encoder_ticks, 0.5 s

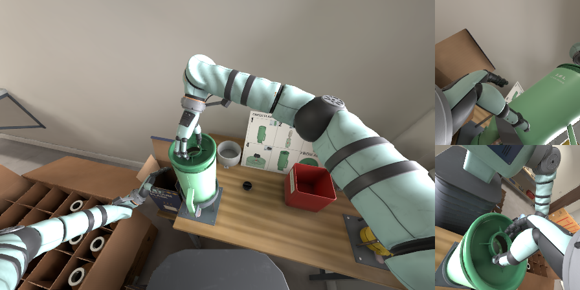R joints 91 17 -66 66 158 -113 -41, 402 77 379, -4 -6 -100, -85 53 0, 48, tips 12 7 105, 18 68 105, 3 67 105. L joints 27 50 -72 68 14 80 92, 412 207 183, -4 -95 31, -100 3 -5, 81, tips 13 11 103, 17 -85 105, 3 -90 105. Torso joints 309. Base. Head 0 45. Camera 107 2 736, 66 0 -75, 0 -100 0
3079,2241,1301,2795,3850,762,1579,48,12,7,105,18,68,105,3,67,105,2354,2615,1227,2819,2212,2960,3096,81,13,11,103,17,-85,105,3,-90,105,309,0,0,2048,2049,2561

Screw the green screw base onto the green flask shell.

3067,2231,1324,2790,3831,750,1587,34,13,30,102,18,54,103,4,58,104,2354,2617,1227,2821,2213,2958,3096,81,13,10,103,18,-89,104,3,-91,105,308,0,0,2048,2049,2560
